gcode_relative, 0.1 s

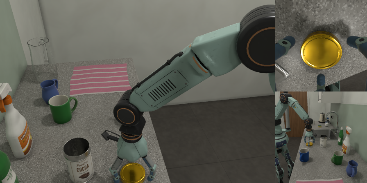R 482 143 28, -1 0 -100, -33 -94 0, 101, tips 0 -59 147, 51 29 147, -51 29 147. Camera 165 543 672, 49 -67 -56, -81 -59 -1

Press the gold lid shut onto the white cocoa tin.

G91 G1 X0.0 Y-0.1 Z-3.0 A0.0 B0.0 C0.0 S101.7
